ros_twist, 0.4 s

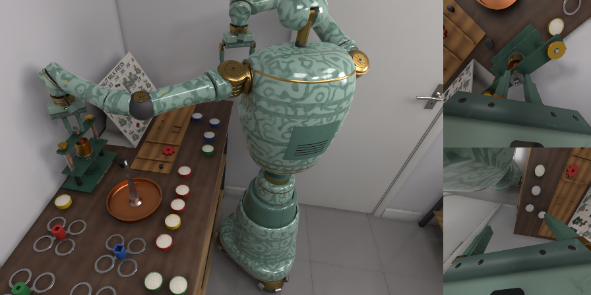R 236 159 374, 0 -1 -100, 0 100 -1, 110. L 132 795 225, 0 -1 -100, -18 98 -1, 28. Base. Camera -791 538 892, 71 -23 -67, -28 -96 4

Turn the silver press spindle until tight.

right_twist: {linear: {x: 0.000, y: 0.000, z: 0.000}, angular: {x: 0.00, y: 0.00, z: 0.00}}
right_gripper: {position: 0.110}
left_twist: {linear: {x: 0.000, y: 0.001, z: -0.001}, angular: {x: 0.00, y: -0.01, z: -1.94}}
left_gripper: {position: 0.017}
cmd_vel: {linear: {x: 0.000, y: 0.000}, angular: {z: 0.000}}
